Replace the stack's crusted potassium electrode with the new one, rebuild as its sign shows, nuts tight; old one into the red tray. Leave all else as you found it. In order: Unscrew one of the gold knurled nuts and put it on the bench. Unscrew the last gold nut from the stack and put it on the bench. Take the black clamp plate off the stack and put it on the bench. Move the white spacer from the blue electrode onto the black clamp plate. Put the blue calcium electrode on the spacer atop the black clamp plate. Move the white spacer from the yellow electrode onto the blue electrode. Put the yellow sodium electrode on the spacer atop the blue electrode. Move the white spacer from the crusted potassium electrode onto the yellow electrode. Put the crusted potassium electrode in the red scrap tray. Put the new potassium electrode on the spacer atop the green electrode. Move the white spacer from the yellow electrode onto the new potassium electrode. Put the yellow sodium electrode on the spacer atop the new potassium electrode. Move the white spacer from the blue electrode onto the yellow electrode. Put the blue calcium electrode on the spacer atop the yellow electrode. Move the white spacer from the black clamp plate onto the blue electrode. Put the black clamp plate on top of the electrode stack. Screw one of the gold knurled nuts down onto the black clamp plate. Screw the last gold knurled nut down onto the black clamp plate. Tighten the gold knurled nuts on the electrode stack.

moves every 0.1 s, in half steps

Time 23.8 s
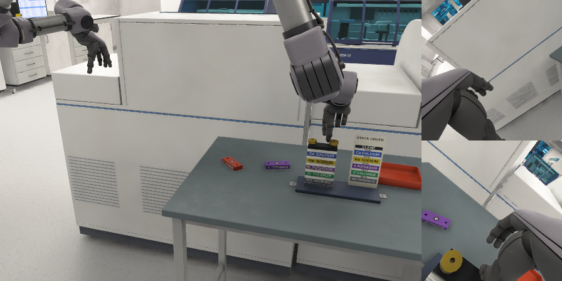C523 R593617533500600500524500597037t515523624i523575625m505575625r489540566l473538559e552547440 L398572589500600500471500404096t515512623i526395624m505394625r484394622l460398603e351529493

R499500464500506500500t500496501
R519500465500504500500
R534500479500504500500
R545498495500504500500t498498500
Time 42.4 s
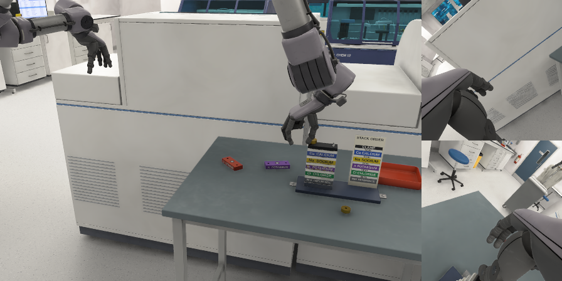C523 R570618523500600500400500507039t516521624i523575625m505575625r489540565l473538559e555548460 L398572589500600500471500404096t515512623i526395624m505394625r484394622l460398603e351529493

R537500496500520500500t501498501r500500501
R533500516500518500500t499498500
R526500530500518500500t498498500
R513498542500518500500t497499500
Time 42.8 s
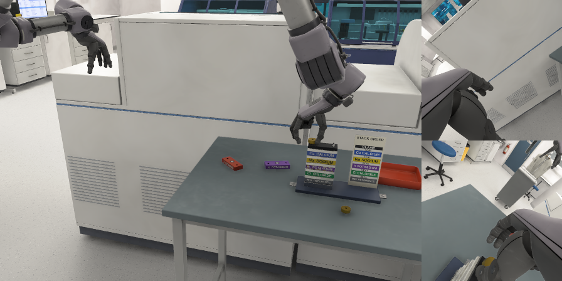C523 R576618526500600499402500520042t518518625i523575625m505575625r489540566l473537559e560546460 L398572588500600500471500404096t515512623i526395624m505394625r484394622l460398603e351529493

R497498548500518500500
R477498540501518502500t495503499
R461500525501518502500t497506499
R458500500500518500500t499508499
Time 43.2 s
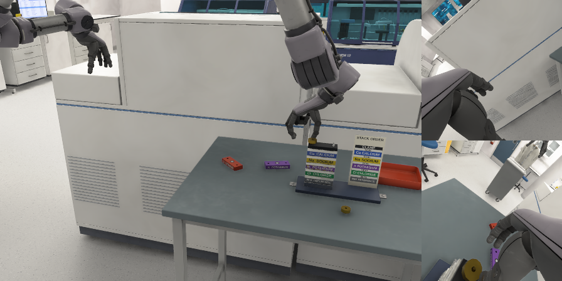C523 R572617534500600500406500533045t511514624i523575625m505575625r489540566l473537559e558547464 L398572589500600500471500404096t515512623i526395624m505394625r484394622l460398603e351529493

R463502482500518500500t502508500
R479502466500518500500t504507500
R497502461500518500500t505503500
R516502467500518500500t504500500
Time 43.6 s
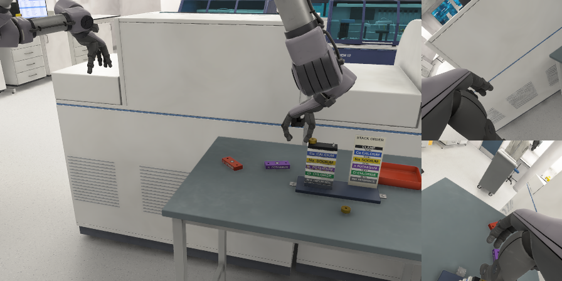C523 R569618527500600500411500545037t514523624i523575625m505575625r489540566l473537559e556547453 L398572589500600500471500404096t515512623i526395624m505394625r484394622l460398603e351529493

R531500481500518500500t503498500
R537500501500518500500t501497500
R538500520500518500500t499495501
R528498537500518500500t498496501
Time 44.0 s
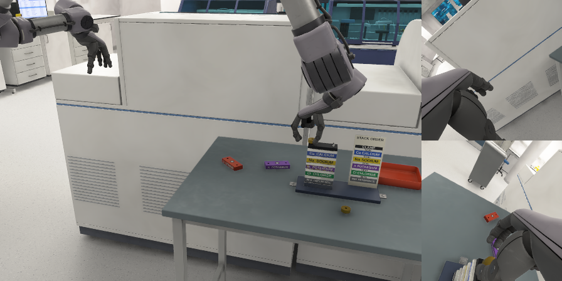C523 R576618528500600499418500557042t519518624i523575625m505575625r489540566l473537559e561545450 L398572588500600500471500404096t515512623i526395624m505394625r484394622l460398603e351529493

R513498547502518499500t495497500
R492498547503518500500t495501500
R474498536501518502500t496505499
R463500516500518500500t499508500
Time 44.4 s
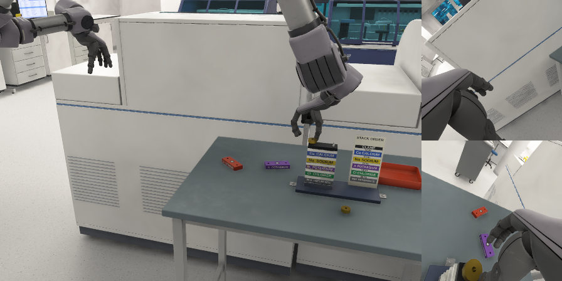C523 R575617536500600500426500567048t510512624i523575625m505575625r489540566l473537559e559546455 L398572589500600500471500404096t515512623i526395624m505394625r484394622l460398603e351529493

R460500499500518500500t502510500
R465502478500518500500t505509500
R479504463500518500500t506505500
R502502462500518500500t505501500
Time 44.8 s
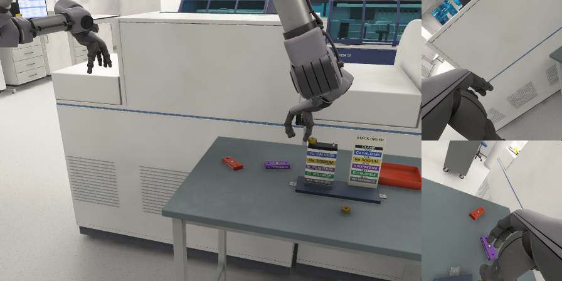C523 R570617532500600500435500576037t514523624i523575625m505575625r489540566l473537559e554548447 L398572589500600500471500404096t515512623i526395624m505394625r484394622l460398603e351529493

R522500472500518500500t503499500
R534500489500518500500t500497500
R541500503500518500500t498495500
R539498521500518500500t497495500
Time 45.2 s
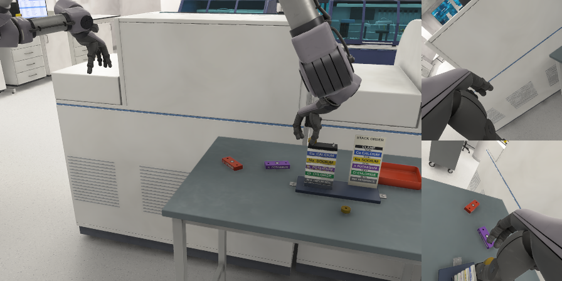C523 R577618529500600499446500584041t519519624i523575625m505575625r489540566l473537559e558545442 L397572588500600500471500404096t515512623i526395624m505394625r484394622l460398603e351529493

R534496537502518499500t495496500
R512498548502518499500t494501500
R489498544500518500500t496505500
R472498530500518500500t498507500
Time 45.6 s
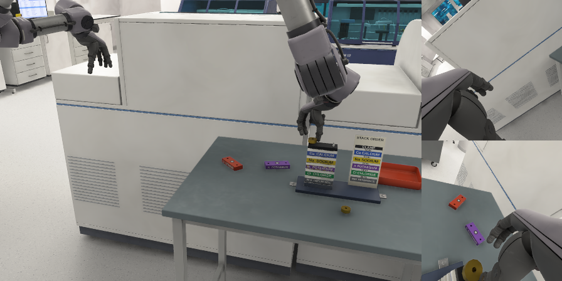C523 R579617537500600499457501590047t510512624i523575625m505575625r489540566l473537559e556547447 L398572589500600500471500404096t515512623i526395624m505394625r484394622l460398603e351529493

R463500514501518502500t502509500
R461502493501518502500t505508500
R467502474500520500500t507505500
R486502463499520498500t506501500
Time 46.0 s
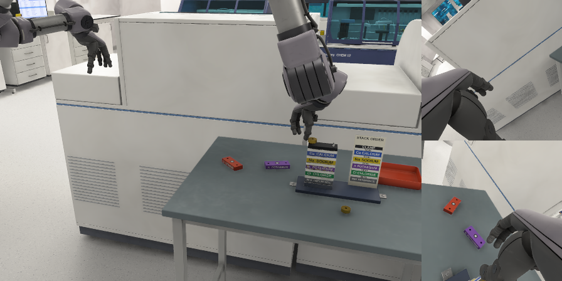C523 R572617535500600500470500595037t514523624i523575625m505575625r489540566l473537559e549549443 L398572589500600500471500404096t515512623i526395624m505394625r484394622l460398603e351529493

R508502465500518500500t503499500
R527500476500518500500t500497500
R540500487500518500500t499496500
R545500505500518500500t497496500
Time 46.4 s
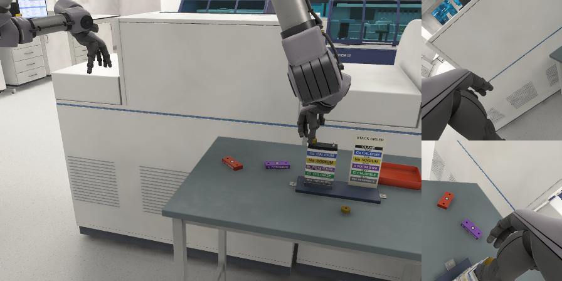C523 R578618530499600500483500599041t519519624i523575625m505575625r489540566l473537559e551547437 L397572589500600500471500404096t515512623i526395624m505394625r484394622l460398603e351529493

R544498521502516499500t495497500
R529496538502518499500t494501500
R507498544500518500500t496506500
R486500539500518500500t499508500
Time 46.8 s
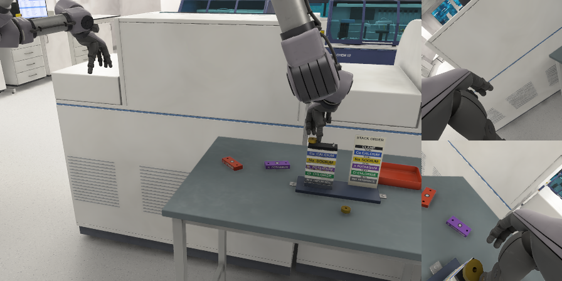C523 R583617537500600500496500600047t510513624i523575625m505575625r489540566l473537559e551548442 L398572589500600500471500404096t515512623i526395624m505394625r484394622l460398603e351529493

R471498528502518499500t502510500
R460500509500518500500t505508499
R460502489500518500500t506504500
R479502473500518500500t504500500
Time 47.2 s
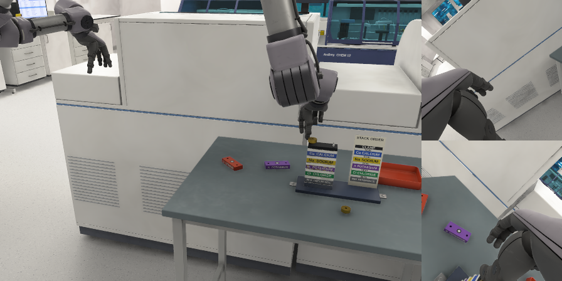C523 R576617537500600500509500600037t514523624i523575625m505575625r489540566l473537559e542551443 L398572589500600500471500404096t515512623i526395624m505394625r484394622l460398603e351529493

R495500465500520500500t502498500
R516500467500518500500t501497500
R528502470500518500500t499495500
R524500478499526498500t498496501
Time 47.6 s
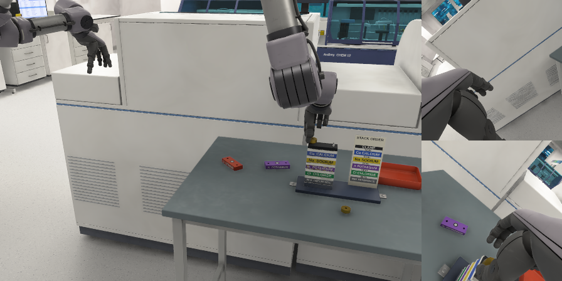C523 R579617531500600500523500597041t519518624i523575625m505575625r489540566l473537559e541550436 L397572589500600500471500404096t515512623i526395624m505394625r484394622l460398603e351529493

R512500482499538498500
R500500486500564500500t495500500
R498502487500592500500t498501500
R497502492500610500500t500501500
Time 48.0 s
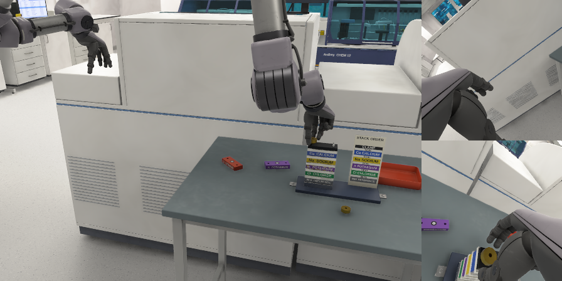C523 R580617527499600500568501573042t514518625i523575625m505575625r489540566l473537559e532552436 L398572589500600500471500404096t515512623i526395624m505394625r484394622l460398603e351529493

R500500500499618498500
R502500503499622498500
R501500504499620498500
R500500503499620498500
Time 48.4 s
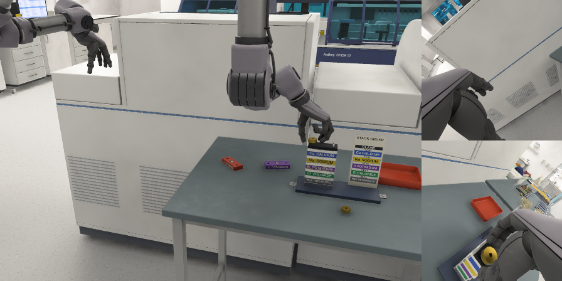C523 R580617528499600501600501496041t514518625i523575625m505575625r489540566l473537559e520555453 L398572589500600500471500404096t515512623i526395624m505394625r484394622l460398603e351529493

R501500502497620500500
R501500502497622500500
R501500502498622501500
R500500500498620501500
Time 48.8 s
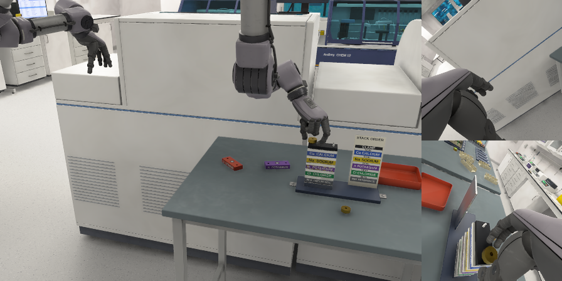C523 R580618528501600502561501421041t514518625i523575625m505575625r489540566l473537559e525554475 L398572589500600500471500404096t515512623i526395624m505394625r484394622l460398603e351529493

R502498499497610502500
R500498500497572502500
R500498500497528502500
hold
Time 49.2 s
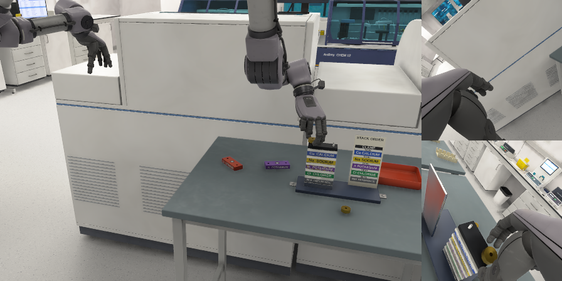C523 R580618527501600500523500403041t515518625i523575625m505575625r489540566l473537559e533550485 L398572589500600500471500404096t515512623i526395624m505394625r484394622l460398603e351529493

hold
Rt500502500i500499500m500499500
R500500500501500502500t500506500i500495500m500495500
Rt500509500i499492500m500492500
Rt500510500i499490500m500490500
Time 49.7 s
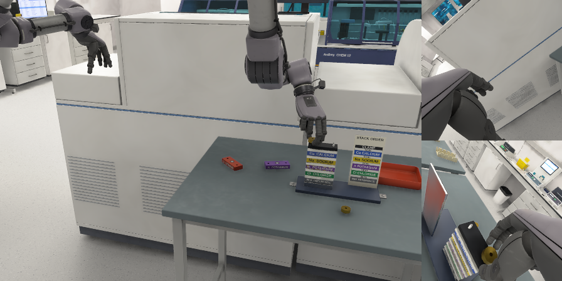C523 R580617528500600500523500403031t515524625i523570625m505570625r489540566l473537559e533550485 L398572589500600500471500404096t515512623i526395624m505394625r484394622l460398603e351529493

R498500501500496500500t500505500i500496500m500495500
R498500501500486500500t501500500i500496500m500496500
R498500501500458500500t502519494i499492498m500492497r500500498l500500499
R498500501500430500500t504536484i499483494m500484492r500500497l500500497
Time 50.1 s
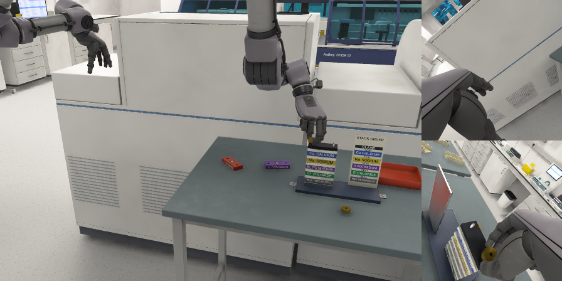C523 R580617528500600500536500407021t515529624i522565625m505565625r489540566l473537559e531551483 L398572589500600500471500404096t515512623i526395624m505394625r484394622l460398603e351529493

R498500501500404500500t505543477i498479491m500480489r500500497
R500500500500388500500t504537482i499481493m500482491r500500497l500500497
R499500498502382499500t503535483m500481491r500500497l500500498
R499500498502378499500t503533485i499483494m500482492r500500497l500500498
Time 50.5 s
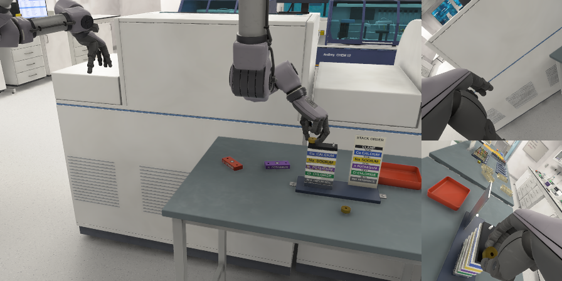C523 R580617528499600500590501456017t516532624i522563625m505565625r489540562l473537555e522555467 L398572589500600500471500404096t515512623i526395624m505394625r484394622l460398603e351529493

R499500498502378499500t502529488i499486495m500485494r500500497l500500498
R500500497502382499500t501524490i499489496m500488495r500501497l500501498
R500500497503378500500t501520493i499491497m500490496r500501497l500501498
R500500497503380500500t500518495i500493498m500491497l500501498
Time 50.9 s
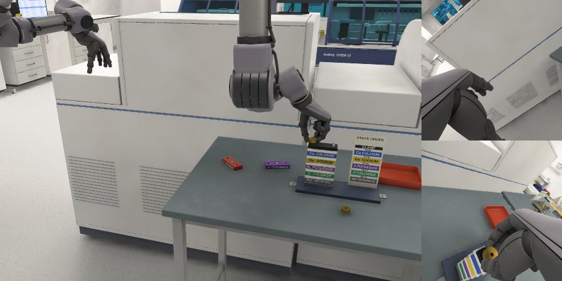C523 R579617528499600499591501541018t515531624i522562625m505564625r488541558l473538553e523554445 L397572589500600500471500404096t515512623i526395624m505394625r484394622l460398603e351529493

R502500496503384500500t500517495i500494498r500501498
R502500496503384500500l500501499
R503500498503384500500r500502499
R503500498501388502500t501521493i499492498m500490496l500501499
